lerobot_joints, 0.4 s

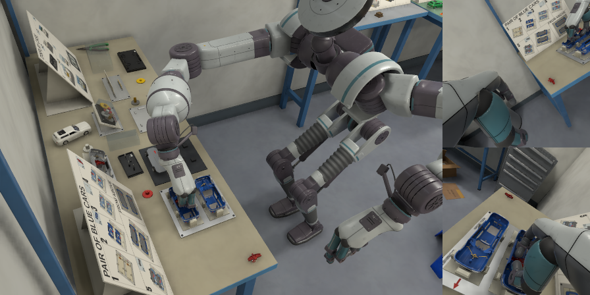R joints 118 13 -81 79 95 -68 -26, 769 183 34, -1 -11 -99, 2 99 -11, 1, tips 25 43 134, 27 72 136, 9 55 83. L joints 84 122 -52 122 103 -43 7, 497 604 173, 0 0 -100, -100 1 0, 40, tips 21 -16 153, 21 -99 155, 9 -54 92. Torso joints 288. Base. Camera 1028 878 998, -35 -62 -70, -90 44 5
{"right_j1.pos": 117.7, "right_j2.pos": 13.4, "right_j3.pos": -81.3, "right_j4.pos": 78.6, "right_j5.pos": 94.7, "right_j6.pos": -67.7, "right_j7.pos": -26.4, "right_grip.pos": 0, "right_thumb_x.pos": 25.1, "right_thumb_y.pos": 42.5, "right_thumb_z.pos": 133.8, "right_index_x.pos": 27.0, "right_index_y.pos": 72.2, "right_index_z.pos": 135.7, "right_middle_x.pos": 8.7, "right_middle_y.pos": 54.6, "right_middle_z.pos": 83.1, "left_j1.pos": 83.8, "left_j2.pos": 121.6, "left_j3.pos": -52.1, "left_j4.pos": 121.6, "left_j5.pos": 103.5, "left_j6.pos": -42.9, "left_j7.pos": 7.4, "left_grip.pos": 33, "left_thumb_x.pos": 21.3, "left_thumb_y.pos": -16.1, "left_thumb_z.pos": 152.9, "left_index_x.pos": 21.5, "left_index_y.pos": -98.9, "left_index_z.pos": 154.8, "left_middle_x.pos": 8.9, "left_middle_y.pos": -53.8, "left_middle_z.pos": 92.4, "t1.pos": 288.4, "forward.pos": 0.0, "left.pos": 0.0, "turn_left.pos": 0.0}

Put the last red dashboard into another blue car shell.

{"right_j1.pos": 117.9, "right_j2.pos": 13.4, "right_j3.pos": -81.1, "right_j4.pos": 78.6, "right_j5.pos": 94.8, "right_j6.pos": -67.9, "right_j7.pos": -26.3, "right_grip.pos": 5, "right_thumb_x.pos": 25.0, "right_thumb_y.pos": 38.1, "right_thumb_z.pos": 133.8, "right_index_x.pos": 26.0, "right_index_y.pos": 76.8, "right_index_z.pos": 135.7, "right_middle_x.pos": 8.7, "right_middle_y.pos": 54.6, "right_middle_z.pos": 84.1, "left_j1.pos": 83.8, "left_j2.pos": 121.6, "left_j3.pos": -52.1, "left_j4.pos": 121.6, "left_j5.pos": 103.5, "left_j6.pos": -42.9, "left_j7.pos": 7.3, "left_grip.pos": 34, "left_thumb_x.pos": 21.3, "left_thumb_y.pos": -16.2, "left_thumb_z.pos": 152.9, "left_index_x.pos": 21.5, "left_index_y.pos": -99.6, "left_index_z.pos": 154.8, "left_middle_x.pos": 8.9, "left_middle_y.pos": -53.8, "left_middle_z.pos": 92.5, "t1.pos": 288.4, "forward.pos": 0.0, "left.pos": 0.1, "turn_left.pos": 0.0}
